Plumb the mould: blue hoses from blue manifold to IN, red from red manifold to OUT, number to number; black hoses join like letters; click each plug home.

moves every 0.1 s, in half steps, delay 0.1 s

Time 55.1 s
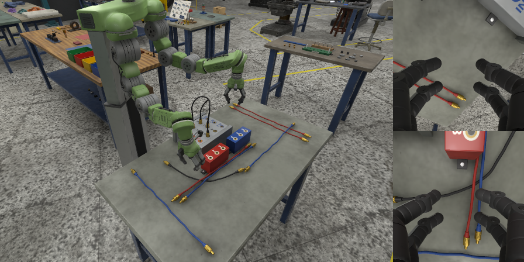C538 R495689434512598515577500436045t518470646i518530646m482530647r482470646e441644485 L554674548500600502402500518044t518530646i518470646m482470646r482530646e489632586

hold
hold
hold
hold
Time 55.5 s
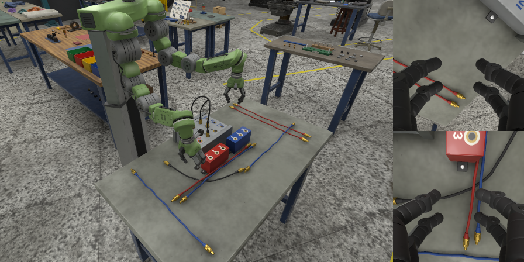C538 R495688435513598515577500436045t518470646i518530646m482530647r482470646e442644486 L554674549501600502402500518044t518530646i518470646m482470646r482530646e489632586

R495504482498502502500 L485508483
R490508463494504506500 L470516466
R486514443487506509500 L455524447
R483518429483506513500 L448526434
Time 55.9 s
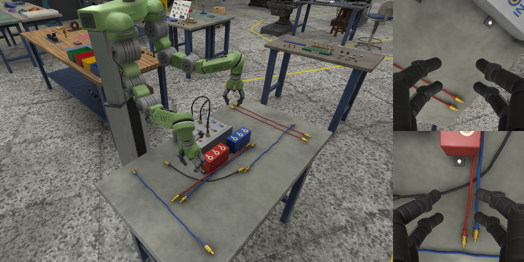C538 R494690430511599513576500435045t518470646i518530646m482530647r482470646e442644483 L551676545500600502402500518044t518530646i518470646m482470646r482530646e488633585

R481518421483506513500 L446528432
R481516421485506513500 L450526437
R484518439487504511500 L456524445
R489520459489502507500 L465518458
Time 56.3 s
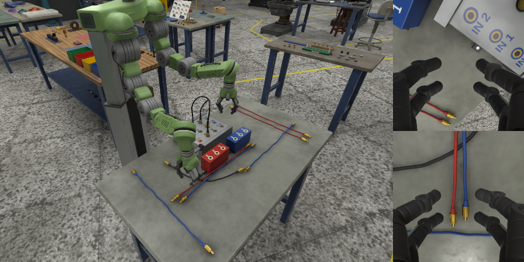C538 R491694414502600503573501432045t518470646i518530646m482530647r482470646e446643475 L541682531501600502402500518044t518530646i518470646m482470646r482530646e483635579

R495514482 L479510479
L492502495
hold
L498498504
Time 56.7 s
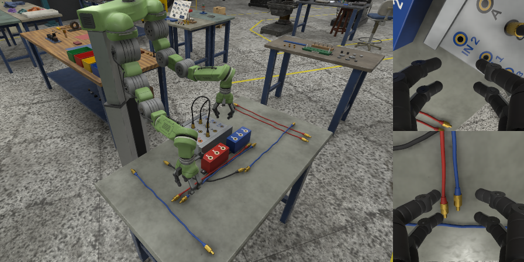C538 R489697408499600499572500431045t518470646i518530646m482530647r482470646e447643473 L536685525501600502402500518044t518530646i518470646m482470646r482530646e481635576

hold
hold
R498500504
hold
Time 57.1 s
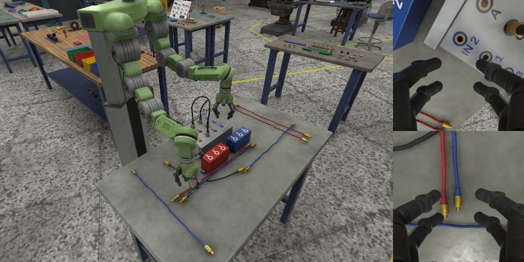C538 R489697408499600499572500431045t518470646i518530646m482530647r482470646e447643473 L536685525501600502402500518044t518530646i518470646m482470646r482530646e481635576

hold
hold
R498514504t500505500i500495500m500494500r500505500
R498534504t500511500i500489500m500489500r500511500
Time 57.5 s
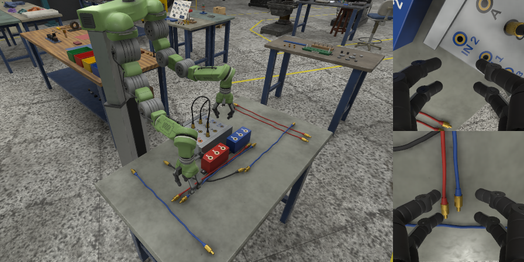C538 R489699408499600499572500431043t518470646i518529646m482529647r482470646e447644473 L536685525501600502402500518044t518530646i518470646m482470646r482530646e481635576

R498548504500502500500t500511500i500489500m500489500r500512500
R498550502t500512497i500483495m500482495r500518495
R498548502t500501500i500499500m500498500r500501500
R498540502t500504499i500494498m500493498r500506498
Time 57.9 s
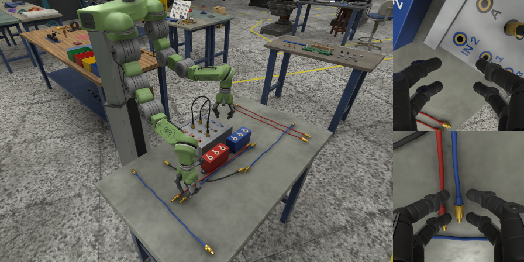C538 R489708408498600499572501430016t518483645i518515644m482515645r482485645e447646473 L536685525501600502402500518044t518530646i518470646m482470646r482530646e481635576

R498530502t500518492i500476489m500475488r500524488
R498524504t500500501i500502501m500503501r500498501
R498514504i500507504m500507503r500494503
R498514506m500510504r500493504
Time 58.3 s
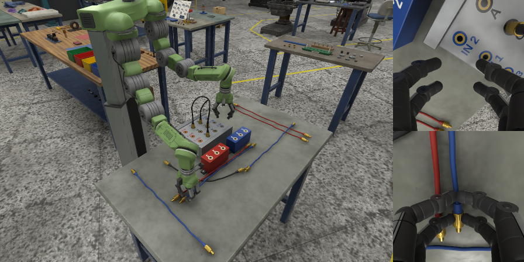C538 R489713408499600498572500430002t518490644i518508642m482512644r482486644e447647473 L536685525501600502402500518044t518530646i518470646m482470646r482530646e481635576

Rt500495502r500495503
Ri500503501m500504501r500496502
Ri500504501m500504501
Rt500498501m500503501
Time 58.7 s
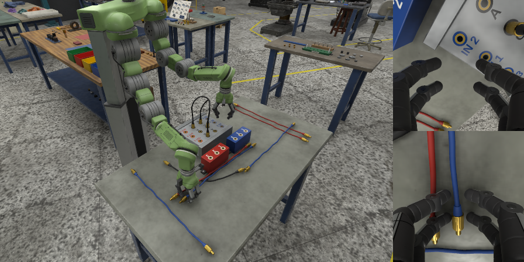C538 R489714408499600499572500430017t518483646i518516646m482519647r482482647e447647473 L536685525501600502402500518044t518530646i518470646m482470646r482530646e481635576

Rt500497501r500497501
hold
Rt500502500i500498500m500498500r500502500
Rt500505500i500495500m500494500r500505500
Rr500506500
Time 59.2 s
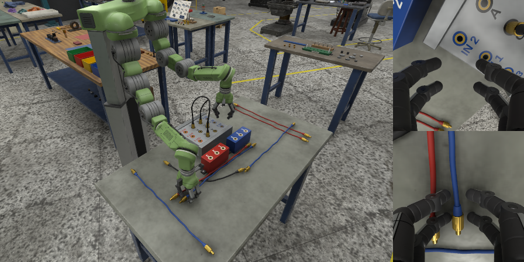C538 R489714408499600499572500430019t518483647i518518647m482520647r482482647e447647473 L536685525501600502402500518044t518530646i518470646m482470646r482530646e481635576

Rt500505500i500495500m500494500r500506500
Rt500505500i500495500m500498499r500501499
Rt500505500i500495500
Rt500505500i500495500
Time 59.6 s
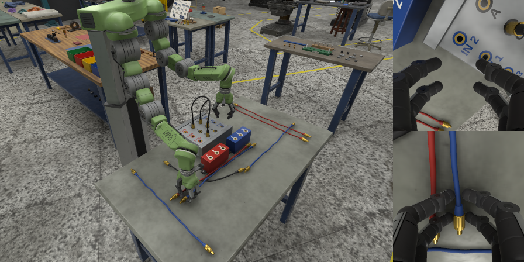C538 R489714408499600498572500430007t518489647i518512647m482516647r482485647e447647473 L536685525501600502402500518044t518530646i518470646m482470646r482530646e481635576

Rt500505500i500494500r500501500
Rt500506500m500499500r500501500
Rt500507499i500493499r500501500
Rt500503499i500494499
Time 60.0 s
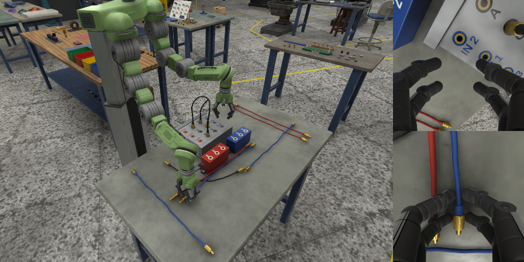C538 R489714408499600499572500430005t518490648i518511648m482516647r482484647e447647473 L536685525501600502402500518044t518530646i518470646m482470646r482530646e481635576

Rt500521488i500470483m500473487r500527487
Rt500537474i500451460m500452466r500547466
Rt500547459i500443437m500444445r500556445
R498504504
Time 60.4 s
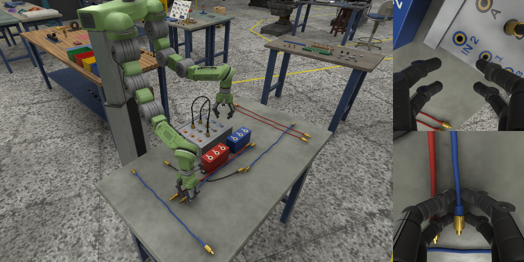C538 R489714408499600499572500430004t518491648i518510648m482514646r482487646e447647473 L536685525501600502402500518044t518530646i518470646m482470646r482530646e481635576

R498490504i500443438m500445446r500554447
R500472506500496502500m500446447
R512458505498484500500t500546461i500443439
R524458508498468500500
